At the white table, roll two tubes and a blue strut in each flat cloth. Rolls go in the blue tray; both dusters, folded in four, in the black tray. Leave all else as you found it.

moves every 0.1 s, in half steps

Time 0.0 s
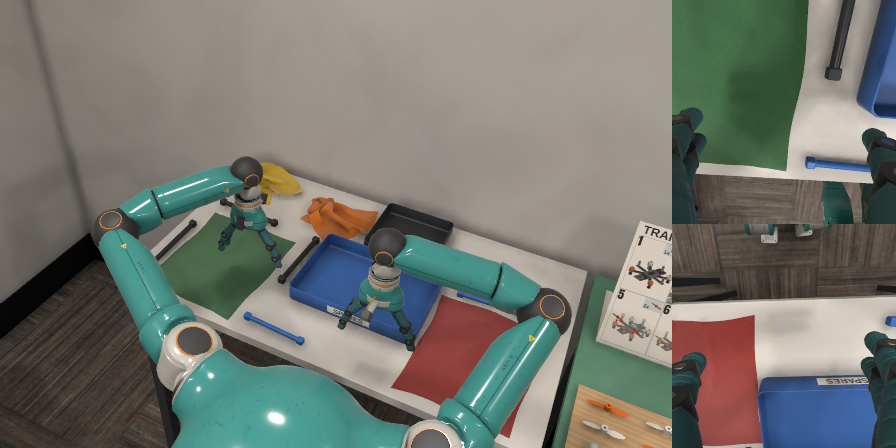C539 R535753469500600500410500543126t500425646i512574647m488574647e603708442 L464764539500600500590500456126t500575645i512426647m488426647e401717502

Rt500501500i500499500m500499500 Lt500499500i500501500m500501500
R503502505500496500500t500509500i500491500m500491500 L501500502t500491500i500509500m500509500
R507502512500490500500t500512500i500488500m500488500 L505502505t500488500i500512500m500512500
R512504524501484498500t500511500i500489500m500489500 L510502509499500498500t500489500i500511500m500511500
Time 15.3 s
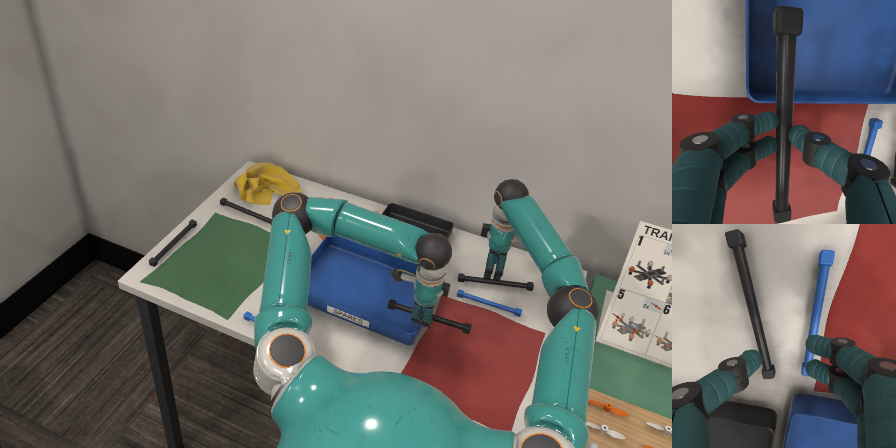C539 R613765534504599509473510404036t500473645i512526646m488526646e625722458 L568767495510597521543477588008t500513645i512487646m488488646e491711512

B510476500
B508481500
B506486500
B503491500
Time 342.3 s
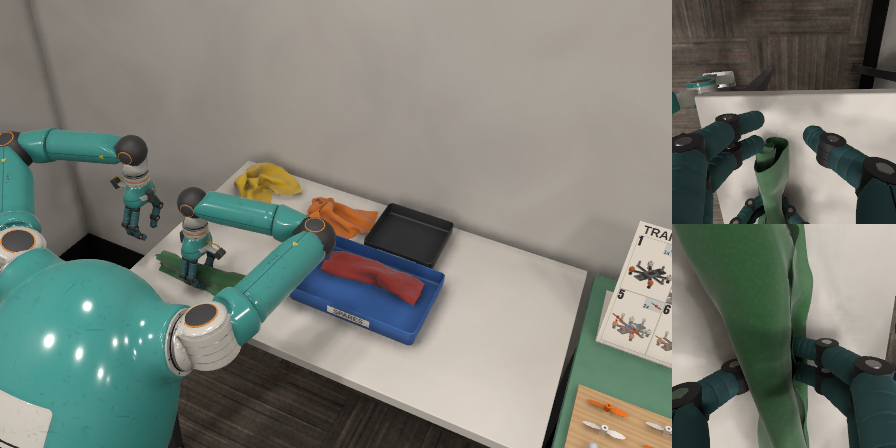C539 R432786540499600497451497413015t500479642i512511644m488512643e502730514 L396769565500600500552500586032t500525646i512476647m488476647e322720576

Rt500509498i500491499m500491499
Rt500509498i500491498m500491498
Ri500491498m500491498
Rt500511497i500490497m500491497
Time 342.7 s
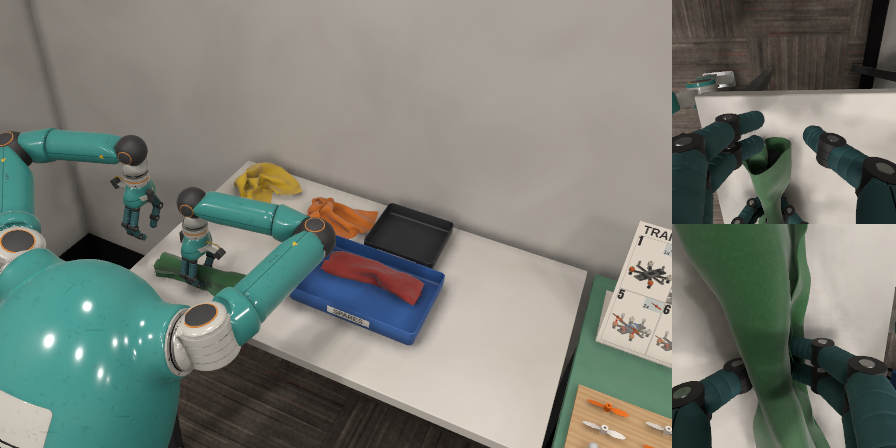C539 R432786540499600497451497413014t500479643i512510645m488510645e502730514 L396769565500600500552500586032t500525646i512476647m488476647e322720576

Ri500490497m500490497
hold
Rt500512496i500489496
Rm500489496
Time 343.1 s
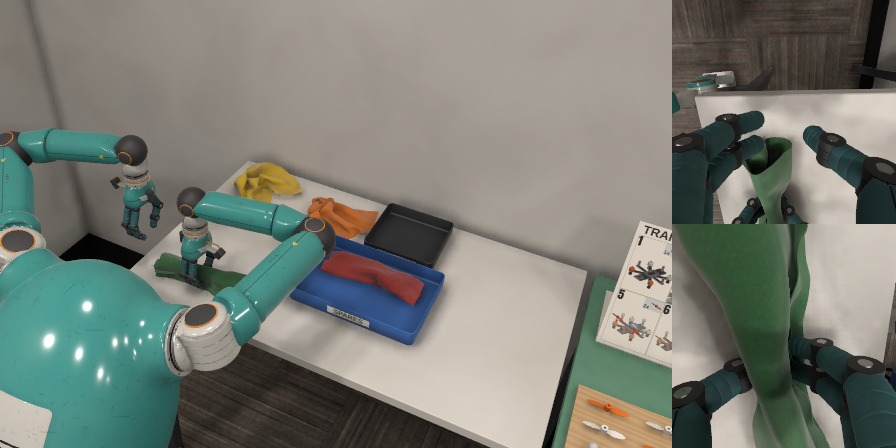C539 R432786540499600497451497413014t500479643i512509645m488510645e502730514 L396769565500600500552500586032t500525646i512476647m488476647e322720576

Rt500513496
hold
hold
hold
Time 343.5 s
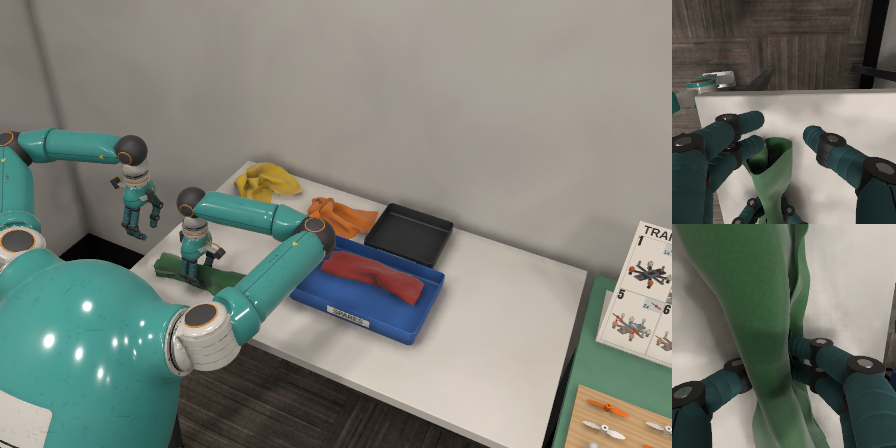C539 R432786540499600497451497413014t500478644i512509645m488510645e502730514 L396769565500600500552500586032t500525646i512476647m488476647e322720576

Ri500489496
hold
R500502500
R502498501
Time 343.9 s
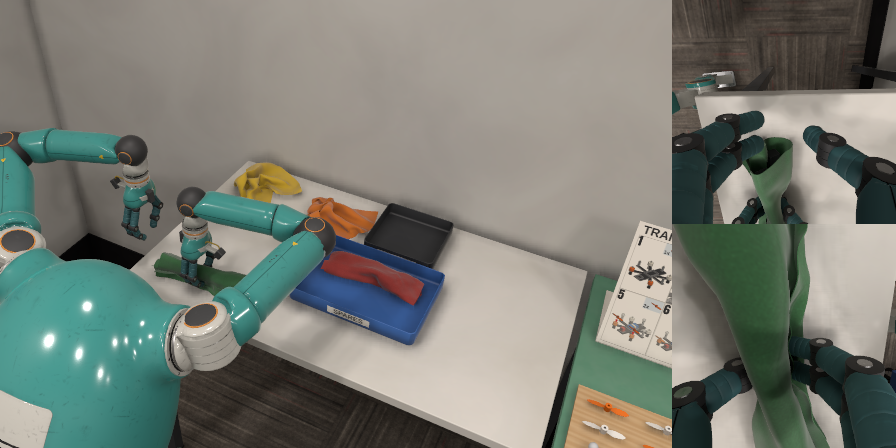C539 R432786540499600497451497413014t500478644i512509645m488510645e502730514 L396769565500600500552500586032t500525646i512476647m488476647e322720576

R502494501
R499492502
R500488500t500514495i500489496m500489496
R500486500
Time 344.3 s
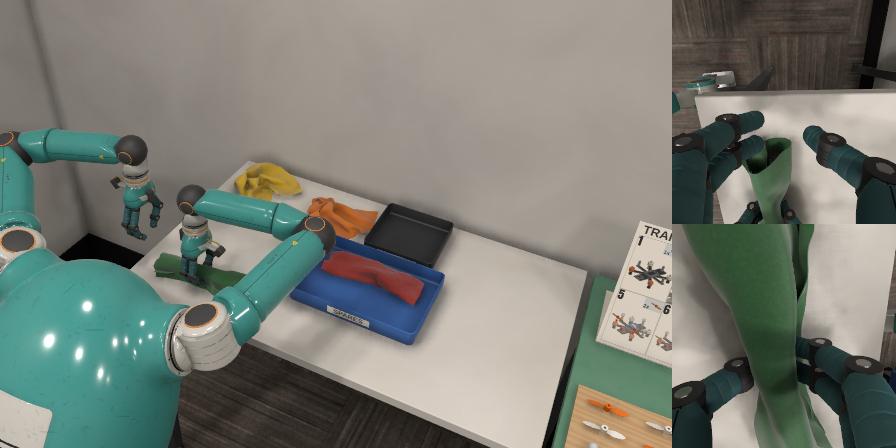C539 R432784540499600497451497413014t500478644i512509646m488509646e502729514 L396769565500600500552500586032t500525646i512476647m488476647e322720576

R500484500
R500482500t500515495i500488495
R500478500
R500476500m500488495
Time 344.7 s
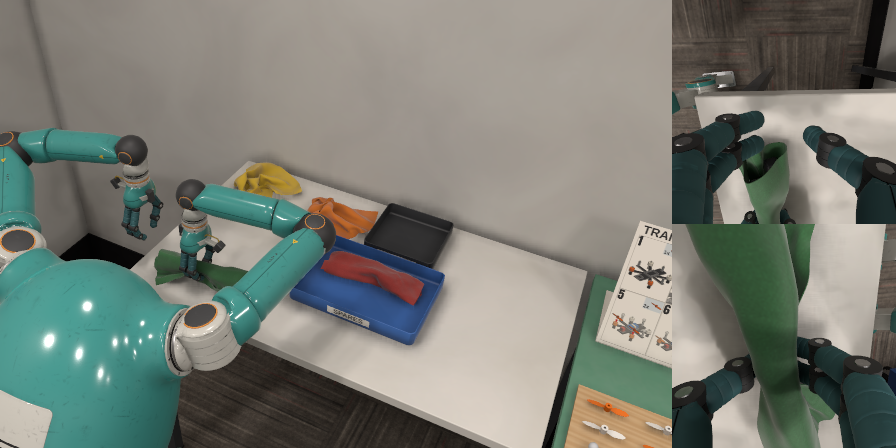C539 R432780540499600497451497413014t500478644i512509646m488509646e502727514 L396769565500600500552500586032t500525646i512476647m488476647e322720576

R500476500
R500474500
R500470500
R500468500
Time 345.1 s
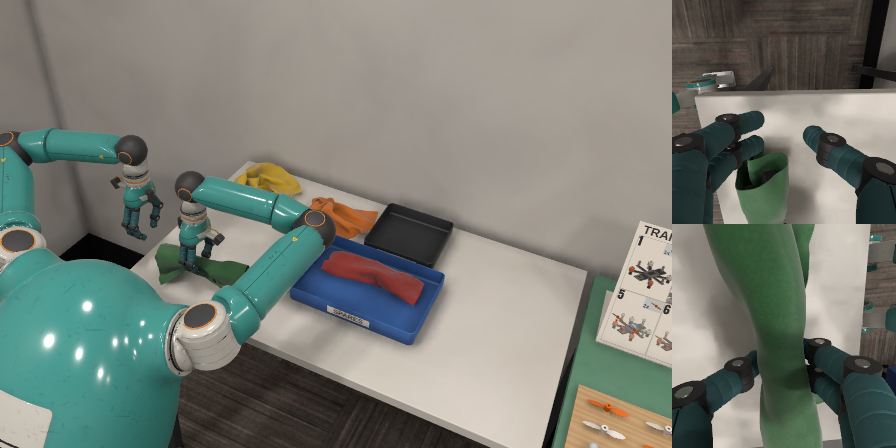C539 R432774540499600498451497413014t500478644i512509646m488509646e502724514 L396769565500600500552500586032t500525646i512476647m488476647e322720576

R500466500
R500466500
R500466500
R500468500e497478497
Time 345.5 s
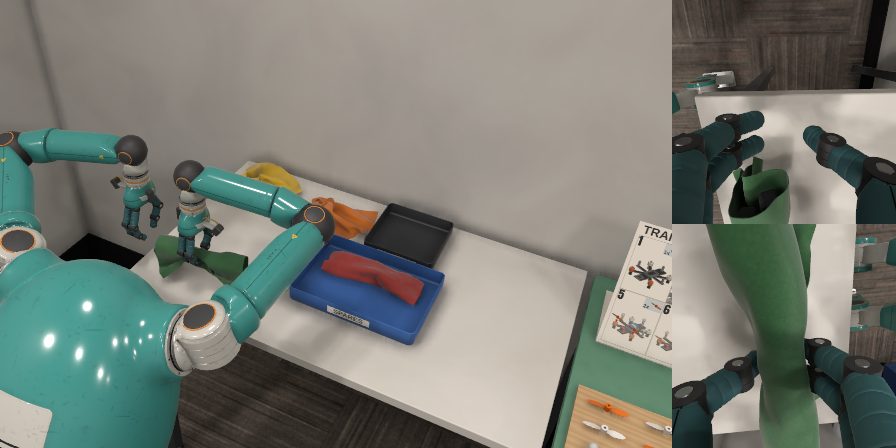C539 R432768540499600498451497413014t500478644i512509646m488509646e501720514 L396769565500600500552500586032t500525646i512476647m488476647e322720576

R500472500e499478496
R500474500
R500482500
hold
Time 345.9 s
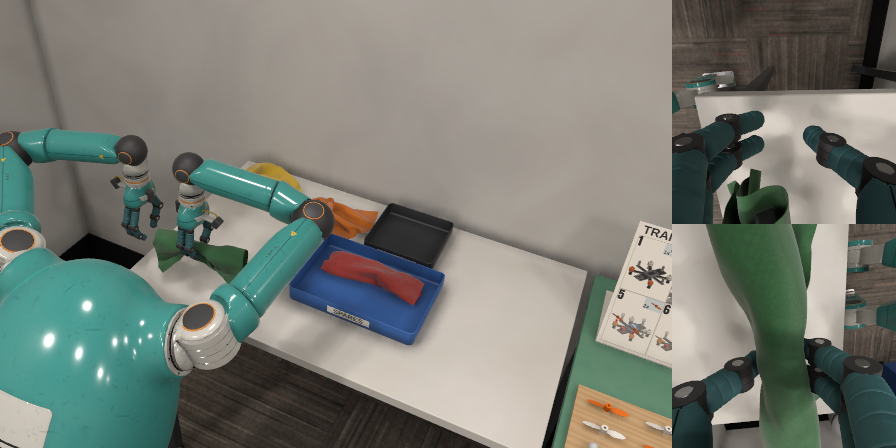C539 R432763540499600497451497413014t500478644i512509646m488509646e501716513 L396769565500600500552500586032t500525646i512476647m488476647e322720576

hold
hold
hold
hold
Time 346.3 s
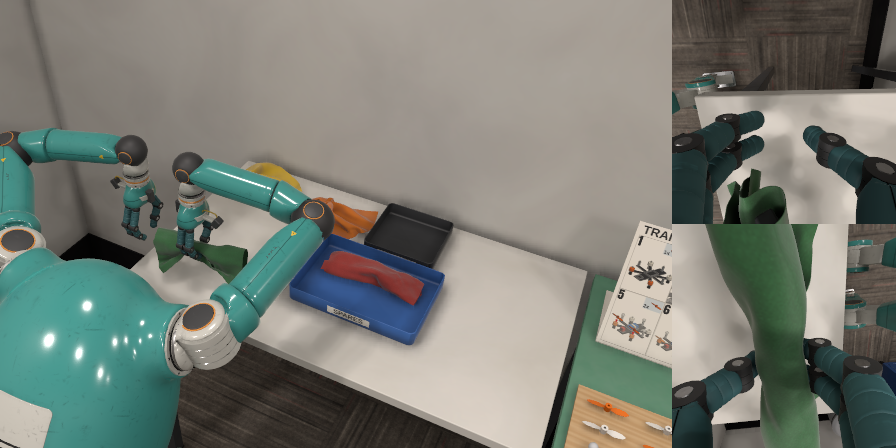C539 R432763540499600497451497413014t500478644i512509646m488509646e501716513 L396769565500600500552500586032t500525646i512476647m488476647e322720576

hold
hold
hold
hold
